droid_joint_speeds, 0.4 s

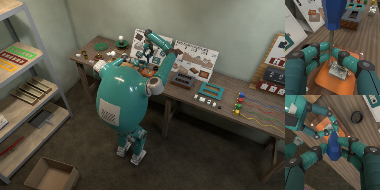R joints 116 26 -70 73 98 -97 107, 491 65 1037, 1 0 -100, 82 -57 1, 15, tips 0 -16 145, 12 17 146, -12 16 146. L joints 31 38 -13 113 82 -52 51, 491 68 914, 37 -87 -33, -92 -39 -1, 1, tips 0 6 145, 12 -11 147, -12 -13 147. Torso joints 449. Base. Camera -874 -666 2171, 59 34 -73, 50 -87 0

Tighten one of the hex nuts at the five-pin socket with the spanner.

[0.05, 0.00, -0.08, -0.03, 0.08, 0.05, 0.79, 1.00, 0.000, 0.000, 0.000, 0.000, 0.000, 0.000, 0.000, 0.000, 0.000, 0.00, 0.00, 0.00, 0.00, 0.00, 0.00, 0.00, 1.00, 0.000, 0.000, 0.000, 0.000, 0.000, 0.000, 0.000, 0.000, 0.000, 0.001, 0.000, 0.000, 0.000]
